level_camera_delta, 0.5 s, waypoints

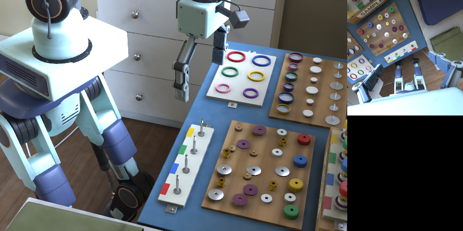R 55 577 842, -1 100 0, -51 0 -86, 138. Base. Camera 873, 0 62 78, 100 0 0

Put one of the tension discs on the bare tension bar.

R593647534499472499500 B500500500
